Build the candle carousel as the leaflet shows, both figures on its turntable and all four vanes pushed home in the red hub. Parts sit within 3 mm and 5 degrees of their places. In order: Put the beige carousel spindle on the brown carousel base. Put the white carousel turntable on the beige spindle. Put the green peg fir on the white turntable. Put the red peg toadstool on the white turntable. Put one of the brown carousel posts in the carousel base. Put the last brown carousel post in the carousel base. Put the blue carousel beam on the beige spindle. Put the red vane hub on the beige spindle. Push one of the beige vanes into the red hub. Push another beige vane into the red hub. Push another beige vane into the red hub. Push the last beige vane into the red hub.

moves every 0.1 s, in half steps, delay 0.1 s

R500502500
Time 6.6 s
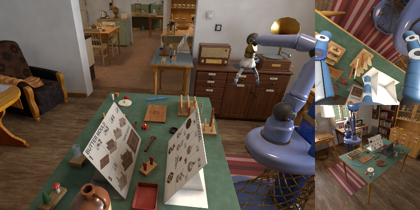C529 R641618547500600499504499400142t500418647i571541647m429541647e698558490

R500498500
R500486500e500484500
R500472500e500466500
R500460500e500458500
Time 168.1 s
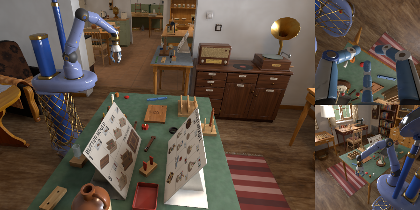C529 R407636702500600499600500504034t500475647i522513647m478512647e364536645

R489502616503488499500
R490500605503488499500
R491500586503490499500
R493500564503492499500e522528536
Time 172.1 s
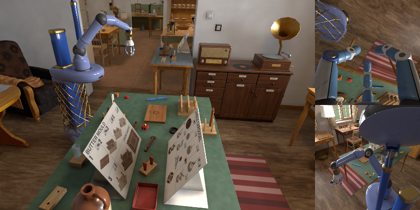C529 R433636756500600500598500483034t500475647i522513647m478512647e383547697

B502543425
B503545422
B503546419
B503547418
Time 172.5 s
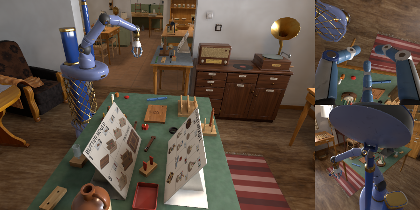C529 R452636744500600500592500461034t500475647i522513647m478512647e390547698

B503548417
B503548417
B503548417
B503547418
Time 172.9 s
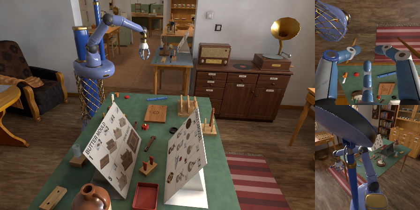C529 R469636725500600500579500439034t500475647i522513647m478512647e398547697

B503546418
B503546420
B502545423
B502543426
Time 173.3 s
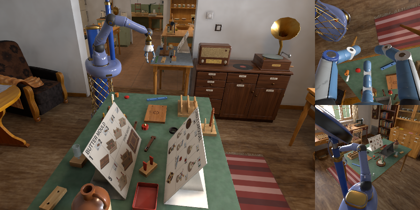C529 R481636703500600500561500421034t500475647i522513647m478512647e405547694

B502540429
B502538432
B502536437
B501534442
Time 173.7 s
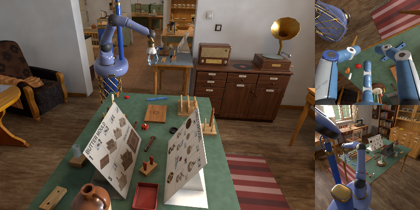C529 R487636685500600500545500410034t500475647i522513647m478512647e410547690

B501531447
B501527453
B501524458
B500521464
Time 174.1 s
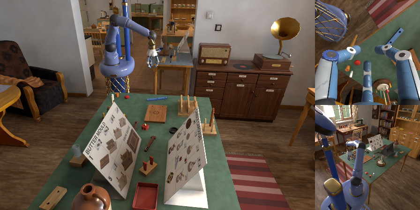C529 R488636668500600500528500404034t500475647i522513647m478512647e414547686

B500517471
B500513477
B500509483
B500505490
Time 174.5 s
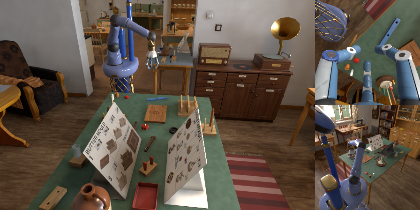C529 R488636657500600500518500402034t500475647i522513647m478512647e416547683

hold
hold
hold
B500501500
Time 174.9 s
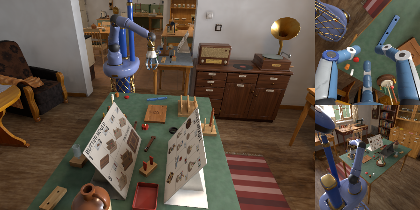C529 R487636655500600500516500401034t500475647i522513647m478512647e416547683

B500503500
B500505500
B500507500
B500510500
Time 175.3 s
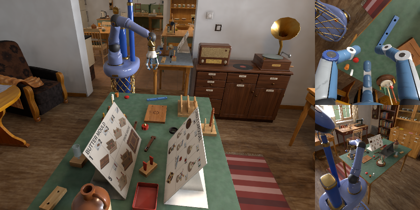C529 R489636655500600500516500401034t500475647i522513647m478512647e417547683

B500513500
B500515500
B500518500
B500520500
